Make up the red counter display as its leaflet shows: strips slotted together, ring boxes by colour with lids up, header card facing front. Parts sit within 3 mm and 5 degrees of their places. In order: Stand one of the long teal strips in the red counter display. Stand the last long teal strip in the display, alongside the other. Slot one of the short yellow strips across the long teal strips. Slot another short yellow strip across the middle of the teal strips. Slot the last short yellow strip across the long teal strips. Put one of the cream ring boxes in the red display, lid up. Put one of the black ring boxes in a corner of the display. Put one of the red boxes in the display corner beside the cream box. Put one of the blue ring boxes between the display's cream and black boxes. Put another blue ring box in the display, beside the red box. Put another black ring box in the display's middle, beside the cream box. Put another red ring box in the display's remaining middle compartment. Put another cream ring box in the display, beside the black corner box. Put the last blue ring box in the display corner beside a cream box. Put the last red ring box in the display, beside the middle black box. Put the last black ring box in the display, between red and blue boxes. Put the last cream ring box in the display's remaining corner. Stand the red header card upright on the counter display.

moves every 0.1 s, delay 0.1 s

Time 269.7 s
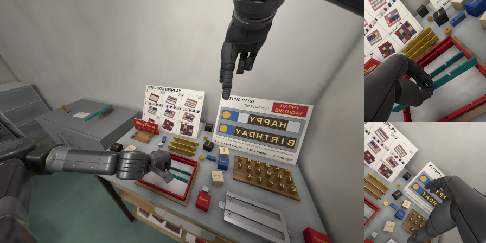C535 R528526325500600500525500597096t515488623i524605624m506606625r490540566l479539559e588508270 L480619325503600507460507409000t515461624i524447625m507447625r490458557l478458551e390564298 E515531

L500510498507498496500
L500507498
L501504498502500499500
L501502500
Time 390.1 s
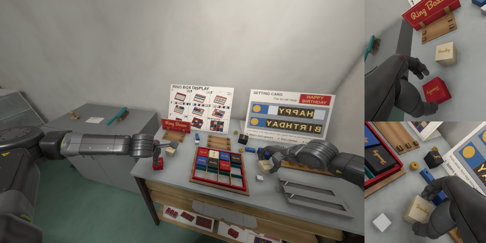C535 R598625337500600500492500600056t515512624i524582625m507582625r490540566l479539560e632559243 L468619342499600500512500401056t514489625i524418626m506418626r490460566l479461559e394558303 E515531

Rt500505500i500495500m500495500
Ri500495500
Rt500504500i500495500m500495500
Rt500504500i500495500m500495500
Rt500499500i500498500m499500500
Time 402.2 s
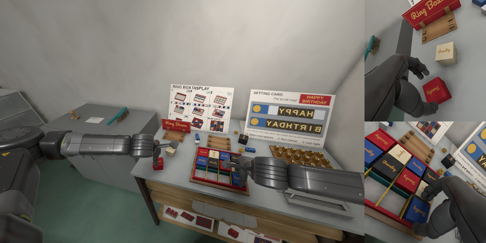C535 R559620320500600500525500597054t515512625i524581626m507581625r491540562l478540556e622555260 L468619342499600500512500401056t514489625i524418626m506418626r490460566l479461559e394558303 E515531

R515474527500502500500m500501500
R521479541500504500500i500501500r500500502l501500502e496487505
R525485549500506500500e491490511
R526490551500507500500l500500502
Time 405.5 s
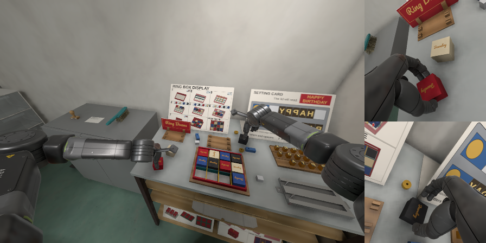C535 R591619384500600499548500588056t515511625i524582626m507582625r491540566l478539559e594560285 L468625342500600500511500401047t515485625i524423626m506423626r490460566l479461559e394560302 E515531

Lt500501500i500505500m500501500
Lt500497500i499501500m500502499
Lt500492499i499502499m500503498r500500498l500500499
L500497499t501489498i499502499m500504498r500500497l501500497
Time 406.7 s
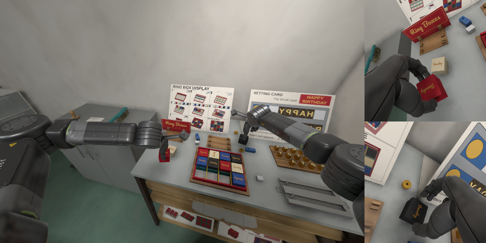C535 R591619384500600499548500588056t515511625i524582626m507582625r491540566l478539559e594560285 L481605339500600500506500400043t515484624i524425626m507425625r490460559l479460553e401552307 E515531

L554495485500510500500
L554497484500510500500r500499498l500499499
L554500485500510500500
L554501486500510499500e549499513
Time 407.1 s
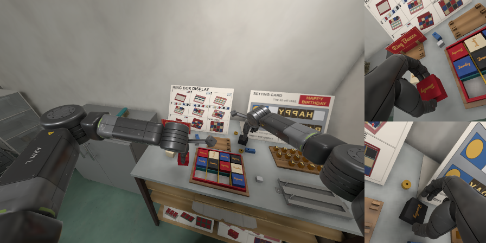C535 R591620384500600499548500588056t515511625i524582626m507582625r491540566l478539559e593560285 L503604334499600500492500400043t515484624i524425626m507425625r490459557l478459552e420550317 E515531

L553504486500511499500r500498499l500499499
L550506486500512500500
L543510487
L535514489500504499500
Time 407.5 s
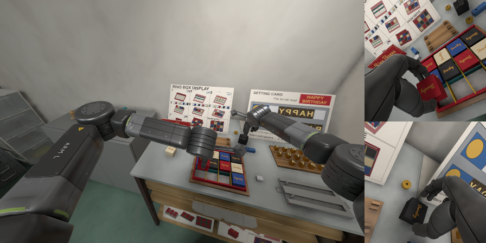C535 R591619384500600499548500588056t515511625i524582626m507582625r491540566l478539559e593560285 L524605328499600499477499403043t515484624i524425626m507425625r490457556l478458551e439550321 E515531

L523518493
L512518496e514510500
L504512498
L501504499
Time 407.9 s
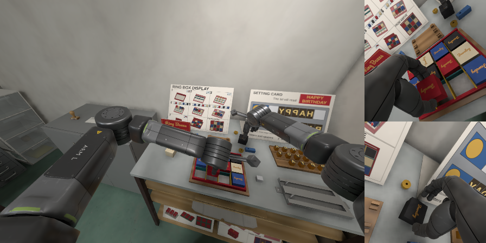C535 R591619384500600499548500588056t515511625i524582626m507582625r491540566l478539559e593560285 L532613326500600499475499403043t515484624i524425626m507425625r490457556l478458551e449554322 E515531

hold
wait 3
L498499499
hold
hold
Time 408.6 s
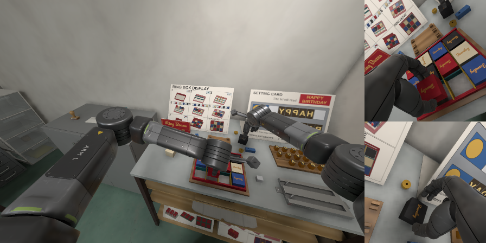C535 R591619384500600499548500588056t515511625i524582626m507582625r491540566l478539559e593560285 L533613326500600499475499403043t515484624i524425626m507425625r490457556l478458551e450555322 E515531

hold
L497504498504499495500
L496508497508499489500
L494510496509499487500
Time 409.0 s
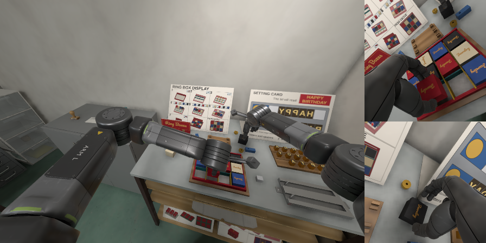C535 R591619384500600499548500588056t515511625i524582626m507582625r491540566l478539559e593560285 L532614326502600501476502403043t515484624i524425626m507425625r490457556l478458551e449556322 E515531

L494509496507500488500
L494508496
L495506497500500500500
L500505500496499506500
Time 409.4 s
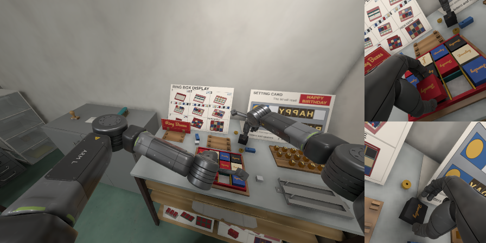C535 R591619384500600499548500588056t515511625i524582626m507582625r491540566l478539559e594560285 L531618325517598511477514404043t515484624i524425626m507425625r490457556l478458551e443562322 E515531

L505505502494500511500e517492501
L507505503493500512500e520491501
L505503502494500510500t501493499i500504499m499504499
L503500501496500506500t500498500i500501500m500501500
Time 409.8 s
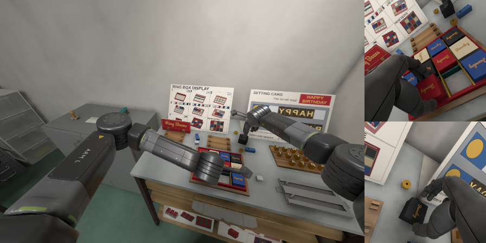C535 R591619384500600499548501588056t515511625i524582626m507582625r491540566l478539559e593560285 L532620326505600504476505403043t515484624i524425626m507425625r490457556l478458551e448559322 E515531

Lt500501500i500499500m500499500
Lt500501500i500498500m500498500
Lt500501500i500498500m500498500
Lt500502500i500497500m500498500
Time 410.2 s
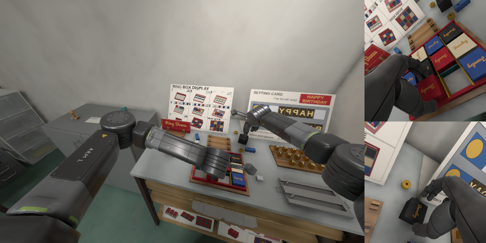C535 R591619384500600500548500588056t515511625i524582626m507582625r491540566l478539559e593560285 L532621326500600500476500403046t515485624i524424626m507424625r490457556l478458551e451558322 E515531

Lt500504500i500496500m500497500
Lt500502500i500495500m500496500r500501502l500501501
Li500497500r500504503l501503503
Li500499500r500502506l500502504
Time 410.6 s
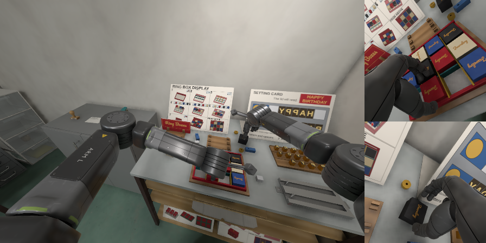C535 R591619384500600499548500588056t515511625i524582626m507582625r491540566l478539559e593560285 L532621326500600500476500403053t515488624i524420626m507420625r490457556l478458551e451558322 E515531

L498497500t500499500r500501504l501501506
L494488503r500500503
L487477508t500501500i500499500m500499500r500500502l501500504
L474474518500501500500r500500502l500500502
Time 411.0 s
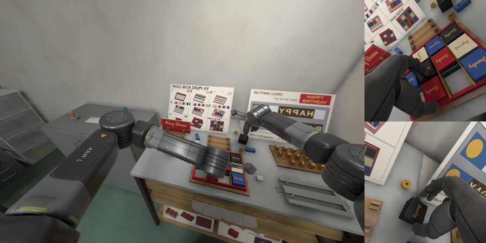C535 R591619384500600499548501588056t515511625i524582626m507582625r491540566l478539559e593560285 L531619326500600500476500403054t515488624i524418626m507419625r490460562l479460557e449558322 E515531

L461478527500503500500r500500502e453485496
L453486533500505500500r500500502l500500501e444489492
L451492534500505500500r500500502e443494489
L451497534500505500500e446500486
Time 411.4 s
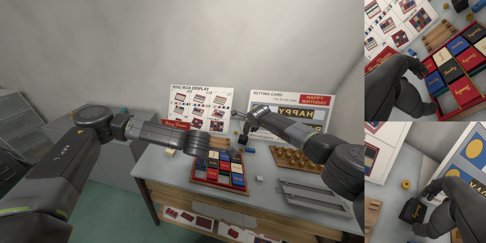C535 R591619384500600500548500588056t515511625i524582626m507582625r491540566l478539559e593560285 L518611337500600500472500404056t515489624i524418626m507418625r490460564l478460559e433553321 E515531

L452499534500505500500r500500501e449502483
L452500535501505500500e454502481
L453505533500505500500e460504481
L458509529500504500500e467506483
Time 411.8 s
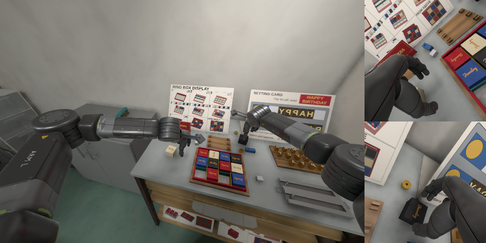C535 R591619384500600500548500588056t515511625i524582626m507582625r491540566l478539559e594560285 L499611351500600500466500406056t515489624i524418626m507418625r490460566l479460559e412553314 E515531

L465512525500503500500e477507487
L476516517e487508492
L486518510
L494512503
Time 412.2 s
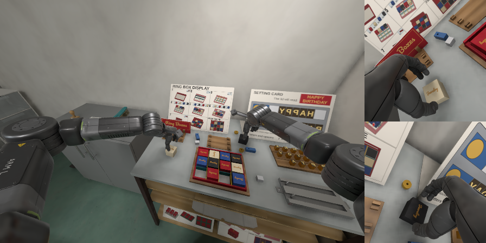C535 R591619384500600499548500588056t515511625i524582626m507582625r491540566l478539559e594560285 L484615361500600500461500408056t515489624i524418626m507418625r490460566l479460559e402555308 E515531

hold
hold
L501499498
hold
R501502499
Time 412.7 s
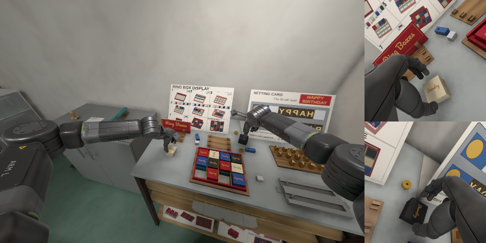C535 R591619384500600499548500588056t515511625i524582626m507582625r491540566l478539559e594560285 L483619362500600500462500408056t515489624i524418626m507418625r490460566l479460559e401556308 E515531

R501508500501499500500
R501513500
R501513500
R500509499
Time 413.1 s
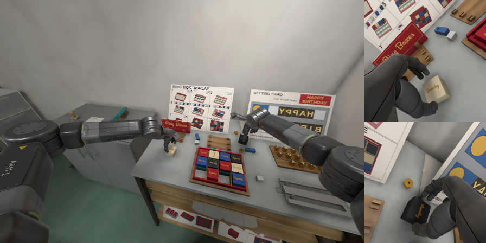C535 R591623384500600500547500588056t515511625i524582626m507582625r491540566l478539559e593562285 L483619362500600500462500408056t515489624i524418626m507418625r490460566l479460559e401557308 E515531

hold
hold
hold
Rt500505500i500495500m500495500
hold
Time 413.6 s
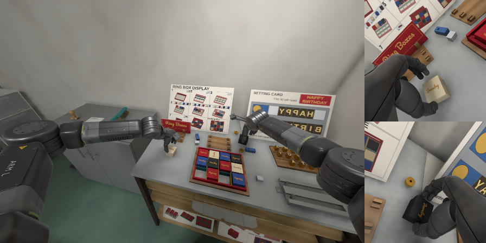C535 R591625384500600500547500588056t515511625i524582626m507582625r491540566l478539559e593563285 L483619362500600500462500408056t515489624i524418626m507418625r490460566l479460559e401557308 E515531

Rt500505500i500495500m500495500
R500499499t500504500i500494500m500495500
Rt500504500m500495500
Rt500501500i500499500m500499500
Rt500506499i500498499m500499499r499500499l501500499
Rt501510498i500497499m500497499r500500497l501500497
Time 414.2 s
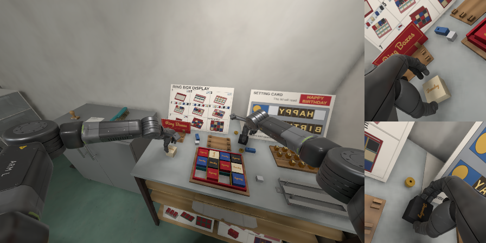C535 R591625385500600500547500588046t515515625i524575626m507576626r491540566l478539559e593563285 L483619362500600500462500408056t515489624i524418626m507418625r490460566l479460559e401557308 E515531

R501492498r500500497
R501480499t501509499i499495499m500495499r500500497
R499466496r500500497l500500498
R494456492r500500497l500500498
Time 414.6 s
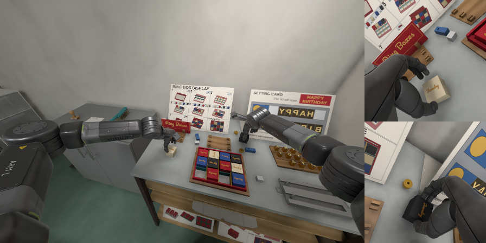C535 R591620384500600500547500588044t515517624i524575625m507576625r490540563l479540556e593561285 L483619362500600500462500408056t515489624i524418626m507418625r490460566l479460559e401557308 E515531

R488457482500499501500r500500497l500501498
R478467469500498501500i500495500r500500497l500501498
R472480459500496500500
R468487455500494500500r500501498l500501498
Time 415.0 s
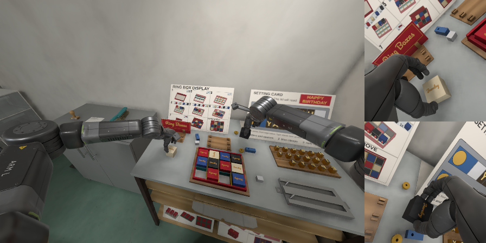C535 R585606376500600501546499589044t515517624i524575625m507575625r490540559l479541554e601552280 L483619362500600500462500408056t515489624i524418626m507418625r490460566l479460559e401557308 E515531

R468493455499493500500
R467496454499494500500
R467498455499494500500r499501499l500501499
R466499454499494501500
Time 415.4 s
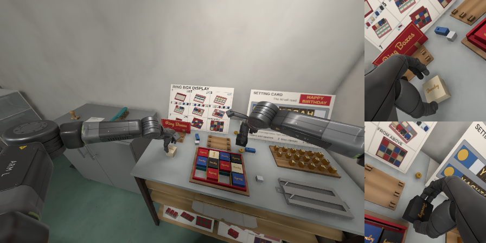C535 R572603358500600501538499593044t515516624i524575626m507575625r490541557l478541552e611548272 L483619362500600500462500408056t515489624i524418626m507418625r490460566l479460559e401557308 E515531

R467500454499494501500
R467502454499494500500r500501499l500500499
R467504456499493500500
R468507458499493500500e501498499
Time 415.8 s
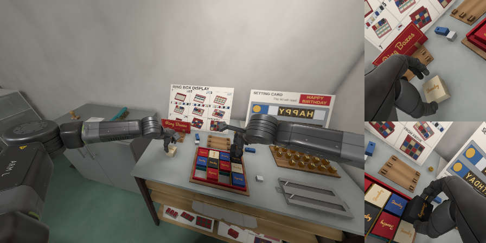C535 R557604338500600501529499596044t515516624i524575626m507575625r490542556l478542551e615546268 L483619362500600500462500408056t515489624i524418626m507418625r490460566l479460559e401557308 E515531

R472510462499495501500
R476513467
R482516474
R488519483500499500500
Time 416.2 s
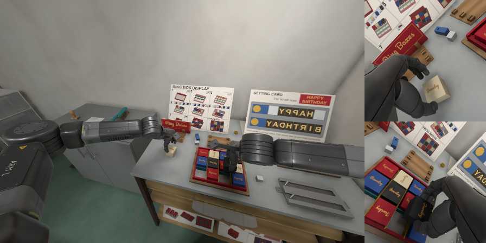C535 R548608326500600501525500597044t515516624i524575626m507575625r490542556l478542551e614547269 L483619362500600500462500408056t515489624i524418626m507418625r490460566l479460559e402557308 E515531

R494516491
R498508496
hold
hold
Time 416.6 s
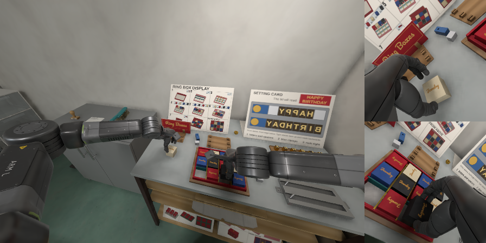C535 R546613323500600501524499597044t515516624i524575626m507575625r490542556l478542551e613550270 L483619362500600500462500408056t515489624i524418626m507418625r490460566l479460559e402557308 E515531

R501504498505501503500
R502508496510502506500
R504511494512502508500
R504509493512501507500
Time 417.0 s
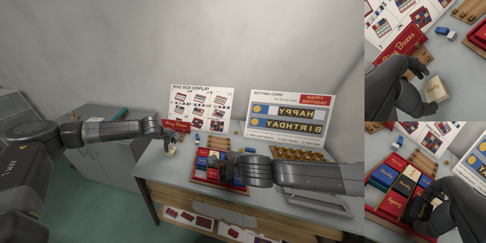C535 R546616322493599511526491596044t515516624i524575626m507575625r490542556l478542551e617554267 L483619362500600500462500408056t515489624i524418626m507418625r490460566l479460559e402557308 E515531

R503508493
R502506494500500500500
R500505501493500496500
R497505505489500494500
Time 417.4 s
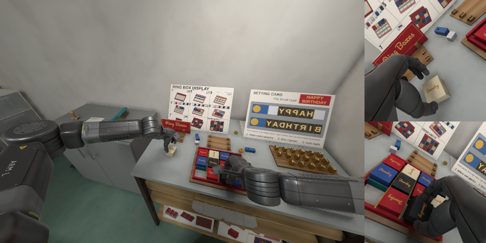C535 R547619321491598515526488596044t515517624i524575626m507575625r490542556l478542551e619558265 L483619362500600500462500408056t515489624i524418626m507418625r490460566l479460559e401557308 E515531

R496504506488500493500
R496502505490500494500t501506499i499496499m499496499
R498501502494500497500t500502500i500499500m500499500
Rt500499500i500501500m500501500
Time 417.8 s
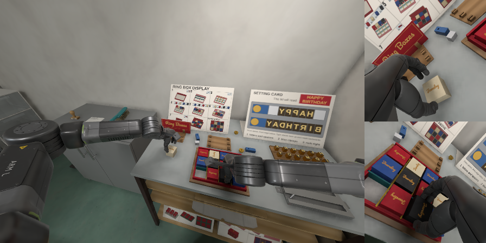C535 R546621323500600500526500597044t515516624i524575625m506575625r490542556l478542551e613555271 L483619362500600500462500408056t515489624i524418626m507418625r490460566l479460559e402557308 E515531

Ri500502500m500502500
Rt500499500i500502500m500502500
Rt500498500i500503500m500503500
Rt500496500i500504500m500504500
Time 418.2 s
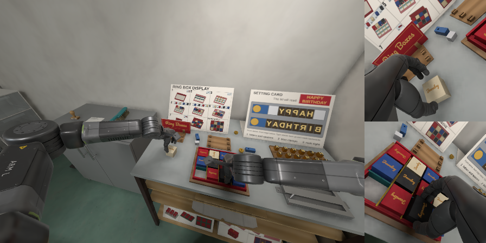C535 R546621323500600500526501597048t515515624i524577626m507578625r490542556l478542551e612554272 L483619362500600500462500408056t515489624i524418626m507418625r490460566l479460559e401557308 E515531

Rt500498500i500504500r500499502l500499501
Ri500502500r500497503l501497503
Rr500498506l501498506
R501497499l500500504
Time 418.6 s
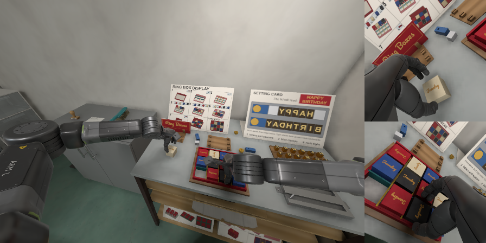C535 R546621323500600500526501597054t515512624i524581626m507581625r490540558l478540553e612554272 L483619362500600500462500408056t515489624i524418626m507418625r490460566l479460559e402557308 E515531

R504487498r500500503l500500503
R509475496r500500502l500500502
R520465490r500500502
R530462485r500500502l500500502
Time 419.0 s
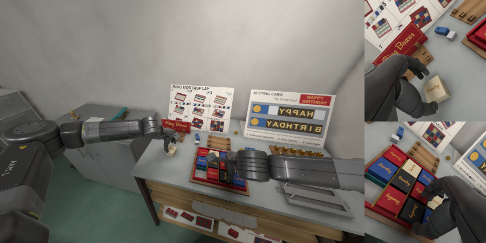C535 R548615322500600500526500597054t515512624i524581626m507581625r490540563l478540557e614552270 L483619362500600500462500408056t515489624i524418626m507418625r490460566l479460559e402557308 E515531

R539464482r500500502
R542467481r500500502l501500501e528482454
R543469480e526487451
R540471481l501499501
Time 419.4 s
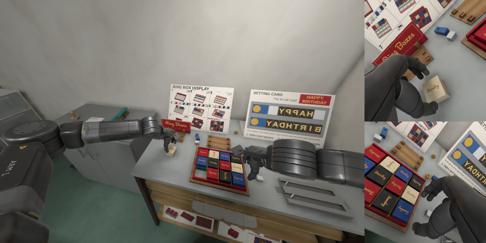C535 R563601315499600500526500597054t515512624i524581626m507581625r490540565l478540559e625545255 L483619362500600500462500408056t515489624i524418626m507418625r490460566l479460559e401557308 E515531

R532476485
R523483489
R512491494
hold
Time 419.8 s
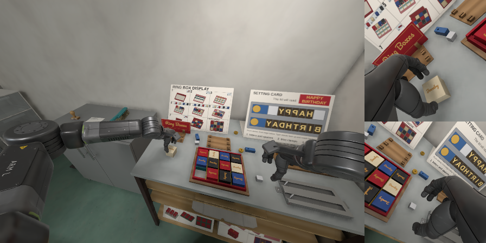C535 R575593310499600500526500597054t515512624i524581626m507581625r490540566l479539560e632543239 L483619362500600500462500408056t515489624i524418626m507418625r490460566l479460559e401557308 E515531

hold
hold
hold
L501504501
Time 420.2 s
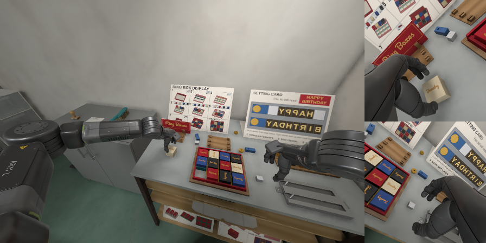C535 R576592310499600500526501597054t515512624i524581626m507581625r490540566l479539560e633543237 L483619362500600500462500408056t515489624i524418626m507418625r490460566l479460559e402557308 E515531

L501511502501501499500
R500499499 L501514501
L499512500500501500500
L499506500
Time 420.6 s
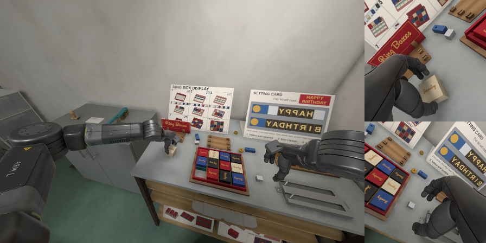C535 R576592310499600500526501597054t515512624i524581626m507581625r490540566l479539560e633543237 L483624363501600501461501408056t515489624i524418626m507418625r490460566l479460559e402559308 E515531

L500502499
hold
Lt500497500i500502500m500503500
Lt500495500i500505500m500505500
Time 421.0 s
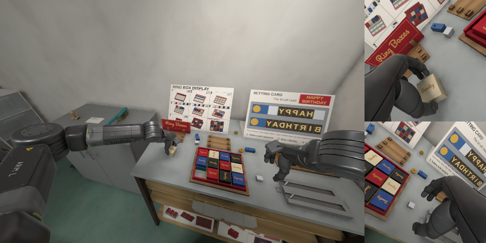C535 R576592310499600500526501597054t515512624i524581626m507581625r490540566l479539560e633543237 L483625363500600500460500408056t515489624i524418626m507418625r490460566l479460559e402559309 E515531

Lt500495500m500505500
L499499499t500495500i500505500m500505500
Lt500496500i500506500m500505500
Lt500501500i500506500m500501500
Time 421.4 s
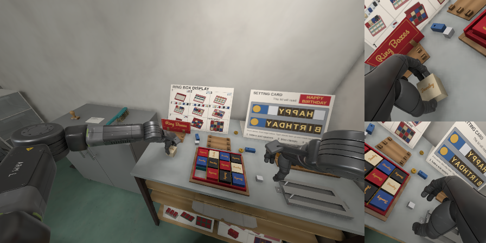C535 R576592310499600500526501597054t515512624i524581626m507581625r490540566l479539560e633543237 L483625363500600500460500408046t515484624i524423626m507423626r490460566l479460559e402559309 E515531

Lt500498500i499502500m500501500
Lt501492499i499502499m500503499r500500499l500500499
L500497499t501489499i499502499m500504499r500500497l501500497
L500485499i500503499
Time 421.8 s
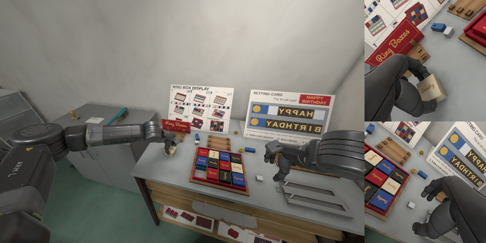C535 R576592310499600500526501597054t515512624i524581626m507581625r490540566l479539560e633543237 L483625363500600500460500408044t515484624i524425626m507425625r490460565l479460559e402559309 E515531

L501471499i500505499m500505499r500500497
L505458494r500500497l500500498e498480499
L512454487l500500498e504478502
L525462476500497500500r499500497l500500498e512481507
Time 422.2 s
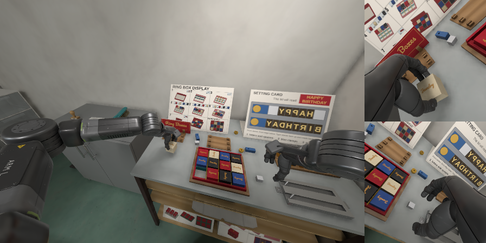C535 R576592310499600500526501597054t515512624i524581626m507581625r490540566l479539560e633543237 L484613362501600501460501408043t515483624i524425625m507425625r491460561l479460556e402555308 E515531

L536477467500495500500r499500497l500499498
L542490462500494500500
L543495460500495500500r500499498l500499498
L543499459500495500500e544495518
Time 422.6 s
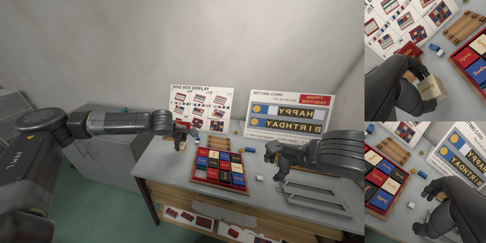C535 R576592310499600500526501597054t515512624i524581626m507581625r490540566l479539560e633543237 L499605349501600501466501406043t515483624i524425625m507425625r490460558l478459553e409550313 E515531

L542503460500494501500e548497518
L537508464499495501500r500499499l500499498e549499514
L531513470499496500500
L521516480
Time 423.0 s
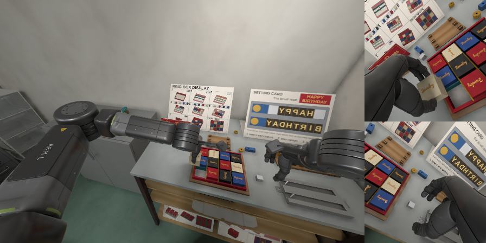C535 R576592310499600500526501597054t515512624i524581626m507581625r490540566l479539560e632543237 L515607334500600500473500404043t515483624i524425625m507425625r490459557l478458551e427549320 E515531

L511519487t500491499r500498499
L504512495
L500505498
hold
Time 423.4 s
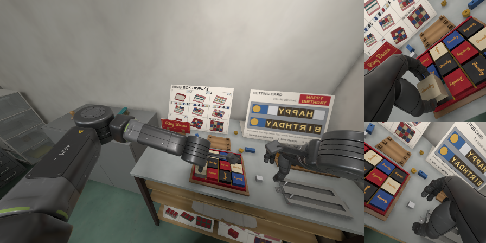C535 R576592310499600500526501597054t515512624i524581626m507581625r490540566l479539560e632543237 L520613330500600500475500403043t515483624i524425625m507425625r490457556l478458550e436553322 E515531

hold
hold
L497504499504500494500
L495508498507500489500
L492511496508500487500
